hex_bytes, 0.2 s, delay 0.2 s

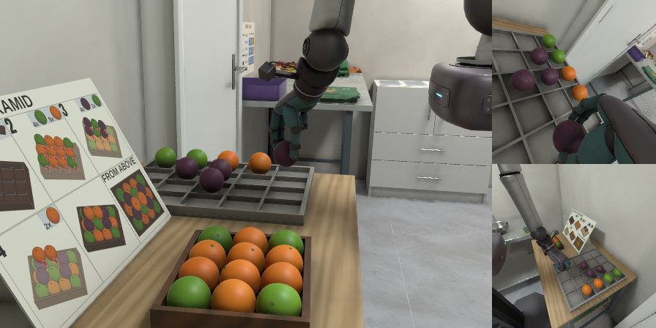R 87 250 1025, 1 100 0, -37 0 93, 47, tips 15 16 124, 24 78 125, 7 77 125, -10 42 56, -22 42 51. Base. Camera 1205, 0 27 96, 100 -1 0

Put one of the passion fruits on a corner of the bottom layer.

9306067E27FD80079AABD800800800800800800800800800800800800800800800800800800
